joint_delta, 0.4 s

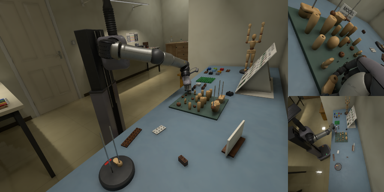R joints 76 -6 72 48 -113 -98 156, 542 5 742, 14 -1 -99, -7 -100 0, 24, tips 13 14 105, 13 66 105, 6 37 59, -8 34 52. Torso joints 727. Base. Camera 432 -922 1143, -22 89 -40, 98 19 -12

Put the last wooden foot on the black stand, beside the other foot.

R516511504527509487506485t501509499i501491499m500500497r500500497 B500500500
